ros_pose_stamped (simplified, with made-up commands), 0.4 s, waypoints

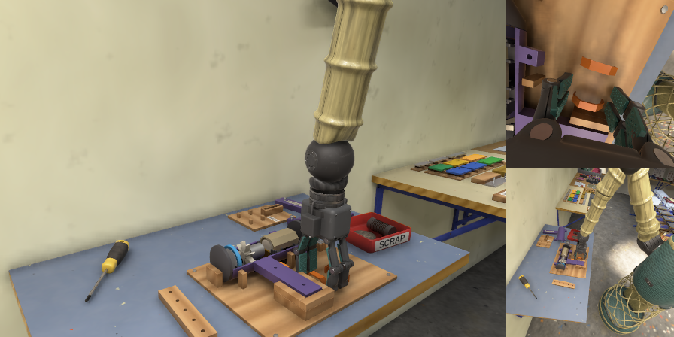R 483 -437 25, 1 0 -100, -88 48 -1, 67. Base. Camera 344 240 411, 38 -89 -25, -92 -39 1
pose: {position: {x: 0.4827, y: -0.4373, z: 0.0255}, orientation: {x: -0.511, y: 0.859, z: -0.003, w: 0.002}}
gripper: {position: 0.0668}
base: {forward: 0.0000, left: 0.0000, turn_left: 0.000}

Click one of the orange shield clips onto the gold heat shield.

pose: {position: {x: 0.4826, y: -0.4370, z: 0.0254}, orientation: {x: -0.511, y: 0.859, z: -0.003, w: 0.002}}
gripper: {position: 0.0257}
